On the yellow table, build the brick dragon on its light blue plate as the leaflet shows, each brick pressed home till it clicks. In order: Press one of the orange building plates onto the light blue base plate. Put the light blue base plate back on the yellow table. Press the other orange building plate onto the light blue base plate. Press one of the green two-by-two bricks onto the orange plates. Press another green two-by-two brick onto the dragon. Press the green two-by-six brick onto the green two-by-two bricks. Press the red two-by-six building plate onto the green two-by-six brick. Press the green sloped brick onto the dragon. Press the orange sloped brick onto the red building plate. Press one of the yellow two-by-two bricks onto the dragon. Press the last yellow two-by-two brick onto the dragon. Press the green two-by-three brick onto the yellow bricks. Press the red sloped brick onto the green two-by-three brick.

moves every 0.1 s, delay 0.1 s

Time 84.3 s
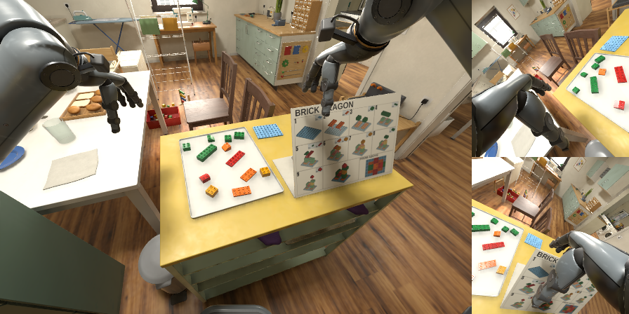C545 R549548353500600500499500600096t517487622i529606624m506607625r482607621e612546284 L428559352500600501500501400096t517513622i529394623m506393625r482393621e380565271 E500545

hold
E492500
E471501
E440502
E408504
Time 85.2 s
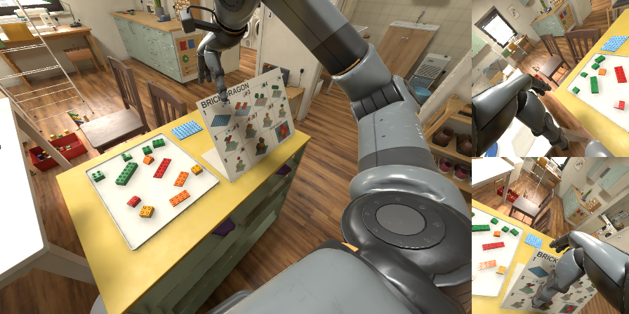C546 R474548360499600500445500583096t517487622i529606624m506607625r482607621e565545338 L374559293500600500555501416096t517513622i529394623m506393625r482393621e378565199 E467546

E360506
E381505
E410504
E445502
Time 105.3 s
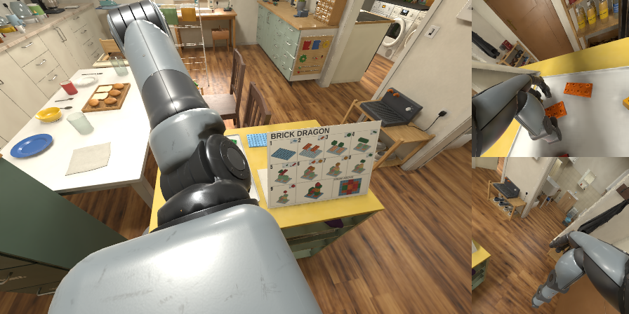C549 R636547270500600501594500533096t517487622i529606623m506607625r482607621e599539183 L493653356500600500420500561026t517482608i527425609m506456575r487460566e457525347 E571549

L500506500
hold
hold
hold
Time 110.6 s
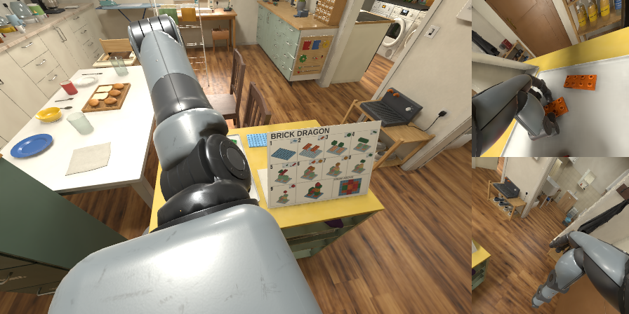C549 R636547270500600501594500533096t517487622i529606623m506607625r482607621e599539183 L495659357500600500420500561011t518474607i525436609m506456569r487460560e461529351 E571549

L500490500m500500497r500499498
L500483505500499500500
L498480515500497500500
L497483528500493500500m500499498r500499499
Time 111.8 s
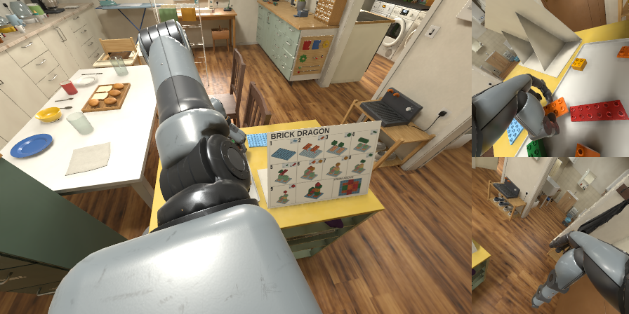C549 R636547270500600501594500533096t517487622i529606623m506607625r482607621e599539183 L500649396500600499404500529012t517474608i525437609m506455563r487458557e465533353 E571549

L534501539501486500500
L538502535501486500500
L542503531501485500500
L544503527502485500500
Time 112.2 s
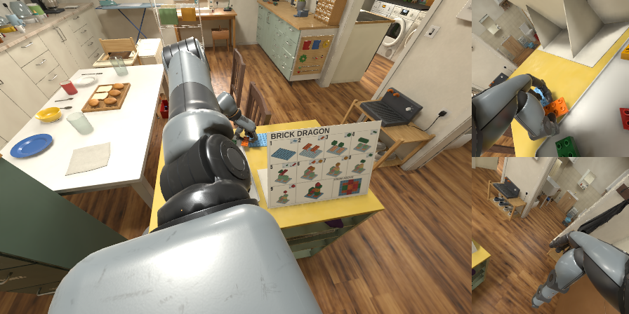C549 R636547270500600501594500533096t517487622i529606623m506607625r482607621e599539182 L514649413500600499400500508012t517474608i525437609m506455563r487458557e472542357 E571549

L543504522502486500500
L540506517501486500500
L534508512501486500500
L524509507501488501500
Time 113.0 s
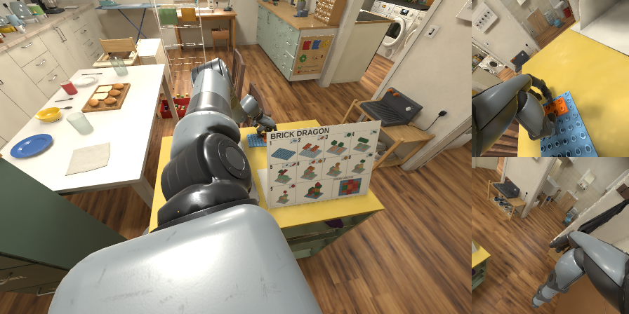C549 R636548270500600501594500533096t517487622i529606623m506607625r482607621e599539183 L539655425500600499404499474012t517474608i525437609m506455563r487458557e484552360 E571549

hold
hold
hold
L501500500500502500500
L501501501500503500500
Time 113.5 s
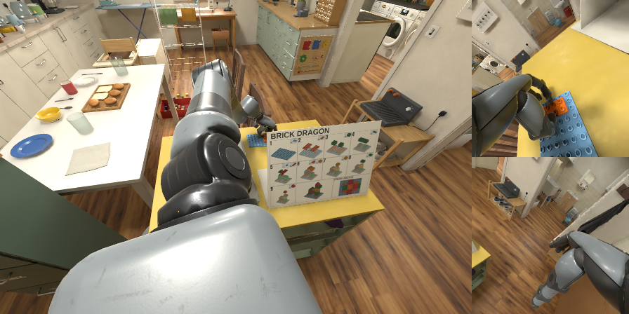C549 R636548270500600501594500533096t517487622i529606623m506607625r482607621e599539183 L539655425500600500404500473012t517474608i525437609m506455563r487458557e485553360 E571549

L501502501500503500500
L500503500
L500504500
L500505500
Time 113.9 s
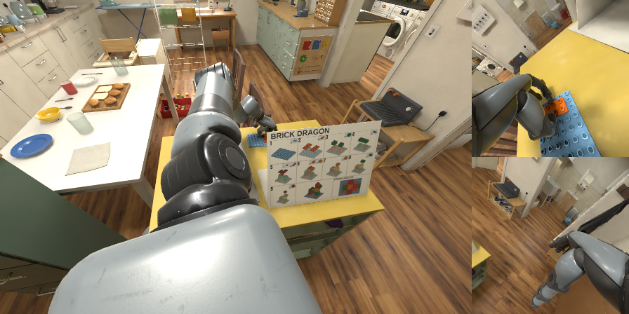C549 R636547270500600501594500533096t517487622i529606623m506607625r482607621e599539182 L539656425500600500403500477012t517474608i525437609m506455563r487458557e486554360 E571549

hold
hold
hold
L500502500t502490496i499514492r500499500
Lt502486494i499517490
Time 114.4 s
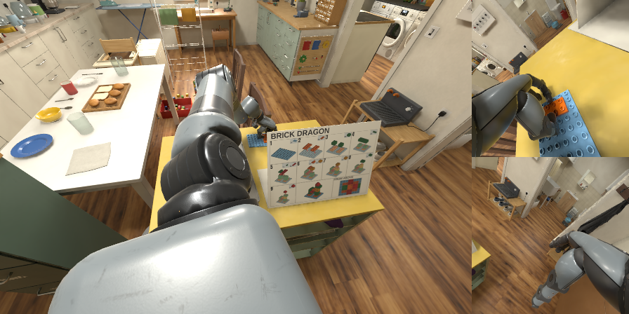C549 R636547270500600501594500533096t517487622i529606623m506607625r482607621e599539183 L540657425500600500403500477012t517474608i525437609m506455563r486458557e486555360 E571549

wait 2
L500505500i499518489
L500508500
L500514500
L500519500
L500519500i499516491
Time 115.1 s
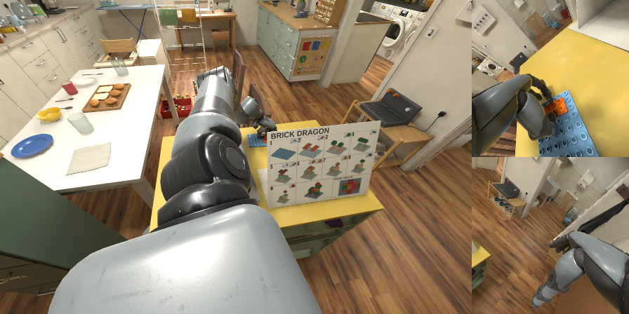C549 R636547270500600501594499533096t517487622i529606623m506607625r482607621e599540184 L540657426500600500403500477012t518474607i525437609m506455563r486457557e487557361 E571549

hold
hold
L500519500
L500521500
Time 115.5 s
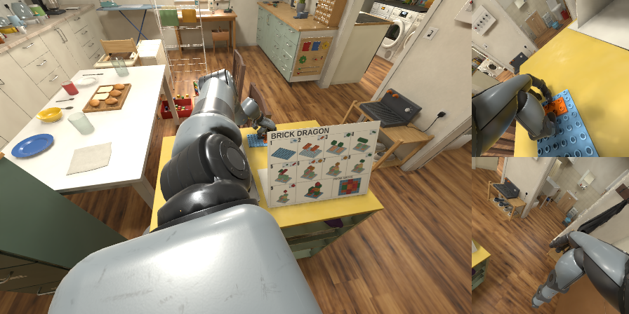C549 R636547270500600501594499533096t517487622i529606623m506607625r482607621e600540184 L540658427501600500403501477011t518474607i525437609m506455563r486457557e488558361 E571549

L500521500
L500522500
hold
hold
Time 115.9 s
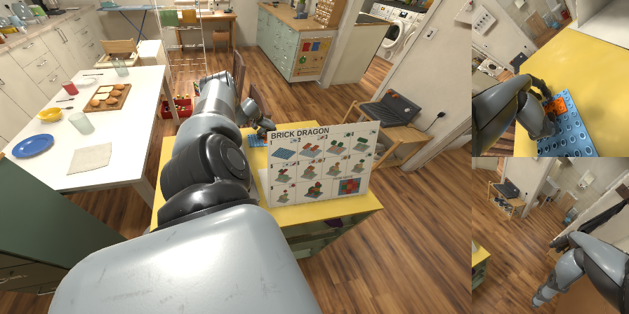C549 R636547270500600501594499533096t517487622i529606623m506607625r482607621e600540185 L540658427501600500403501477011t518473606i526436608m506455563r486457557e489559362 E571549

L500509500t500493498i499509496
L500498500500500500500t500500501i500501500
L500496500t500501500i500499500
L500495500t500502500i500498500
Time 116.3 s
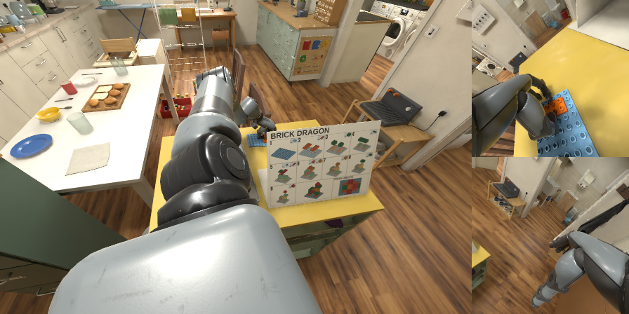C549 R636548270500600501594500533096t517487622i529606623m506607625r482607621e599539182 L539658425500600500403500477011t518473607i526436609m506455563r486457557e486556359 E571549

L499488498t500504501i500497500e500488500
L496482497t500504500i500497500e496483501
L485483494500504500500t500509500i501491500m500501504r500501504
L472488488500510500500t500509500m500500506r500501505
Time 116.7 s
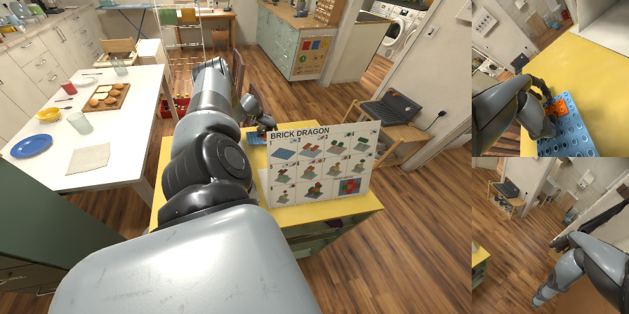C549 R636547270500600501594500533096t517487622i529606623m506607625r482607621e599539183 L538652425500600500403501477017t518477607i526433609m506455564r486457557e485551360 E571549

L463491482500514500500t499509500m500500506r500501505
L460493477499517500500t499506500m500500506r500501505
L460494473499519500500t499504500i500499500m500500505r500501504
L462495471499519500500m500501504r500501504
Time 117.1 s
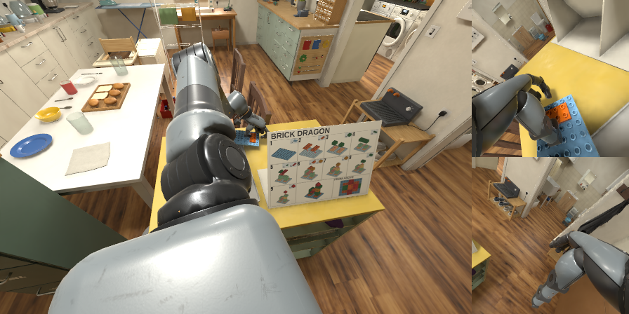C549 R636547270500600501594500533096t517487622i529606623m506607625r482607621e599539182 L523649416501600501400501499029t517486608i527425609m506456571r487459564e476544358 E571549

L463497469499519500500
L464498467499519501500t500501499
L466498465499519501500t500500499m500500501
L469498463499519500500
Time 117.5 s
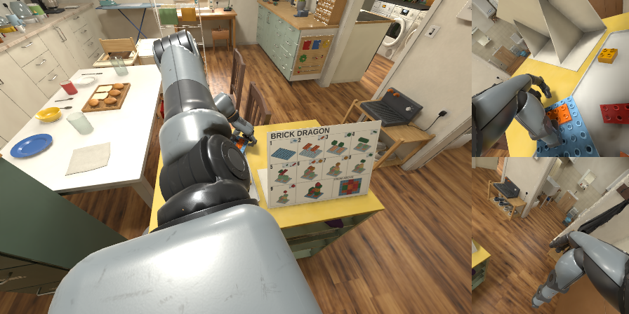C549 R636547270500600501594500533096t517487622i529606623m506607625r482607621e599539183 L507648403500600501404500527030t517487608i527425609m506457574r487460567e468537355 E571549

L471498460499519500500t500499499
L475498459499519500500
L477498458499519501500t500499499
L479499456499519501500
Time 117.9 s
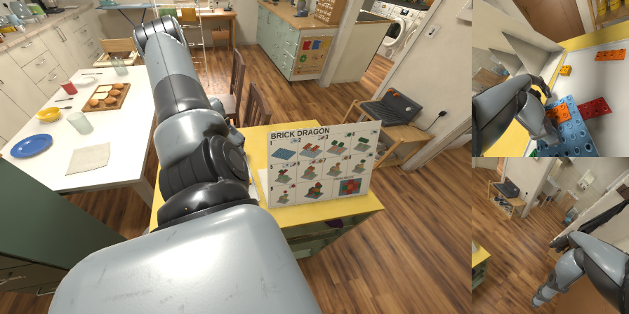C549 R636547270500600501594500533096t517487622i529606623m506607625r482607621e599539183 L496647386500600501415500553028t517485608i527425609m506456575r487460567e463530352 E571549

L482499455499519500500t500499499
L485500454499519500500
L488500454499519500500
L491501453499519500500e492492492
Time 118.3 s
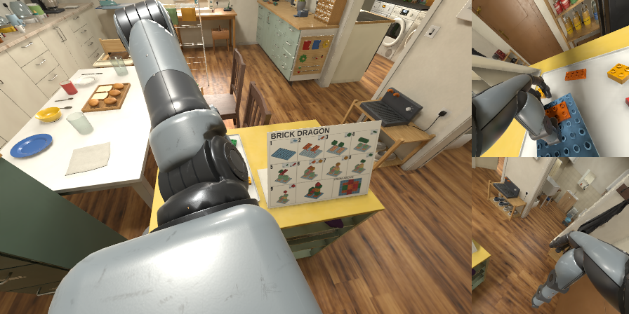C549 R636547270500600501594500533096t517487622i529606623m506607625r482607621e599539183 L489647366500600501433499574027t517484607i527425609m506456575r487460567e459524348 E571549

L494502453499519501500
L497503454499519500500
L498504460499518500500t499501500
L500506468499517500500
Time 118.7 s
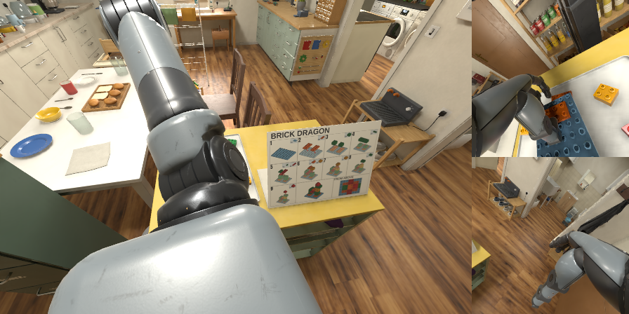C549 R636547270500600501594500533096t517487622i529606623m506607625r482607621e599539183 L486648346501600501456500590027t517484607i527425609m506456575r487460567e457521345 E571549

L501508479500512500500
L501509488500507500500
L500506495499504500500
hold
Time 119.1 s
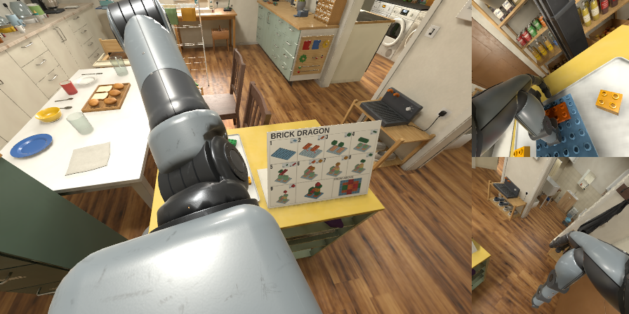C549 R636547270500600501594500533096t517487622i529606623m506607625r482607621e599539183 L487652338501600501471500596027t517484607i527425609m506456575r487460567e458522346 E571549

Lt500501500
hold
L500498500t500504503i500496501
L500494500t501511511i501494507
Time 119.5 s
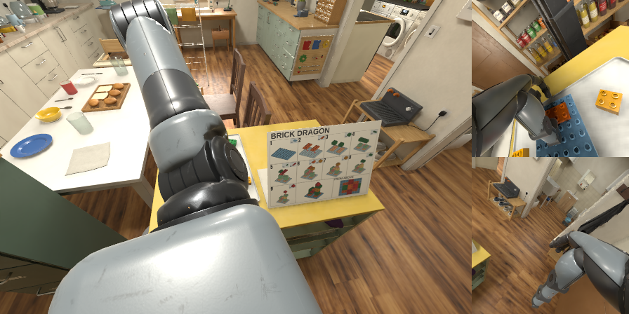C549 R636547270500600501594500533096t517487622i529606623m506607625r482607621e599539183 L487652338500600500472500596028t517485608i527425609m506456575r487460567e458523347 E571549

L500488500t501512511
L500479500t501510508i500495506
L500471499
L500466500i500498501
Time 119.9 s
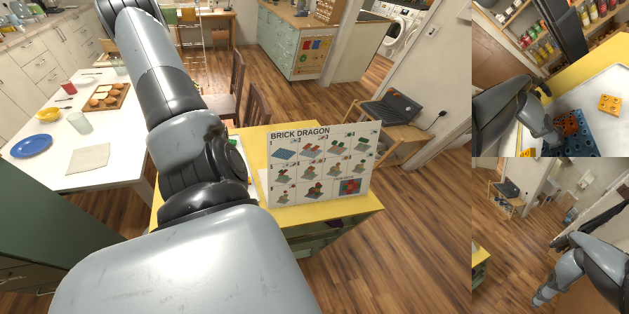C549 R636547270500600501594500533096t517487622i529606623m506607625r482607621e599539182 L486645338501600500472500596044t518497619i527417617m506456575r487460567e457519344 E571549

L500465500t500500501e488478477
L500469500t500499500
L500475500t500498499
L500483500t499498499
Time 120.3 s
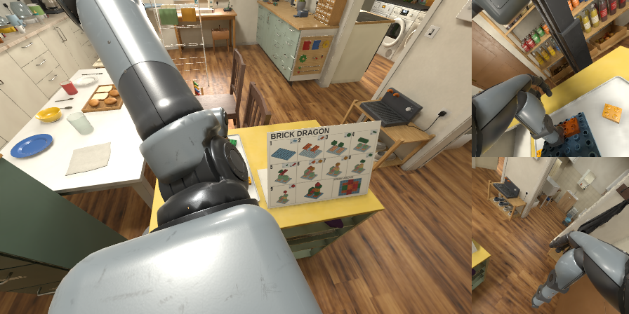C549 R636547270500600501594500533096t517487622i529606623m506607625r482607621e599539183 L487631338501600500472500596044t518497620i527416617m506456575r487460567e452510334 E571549

L500490500t499498498
L500495500t499498498
Lt499498498
hold
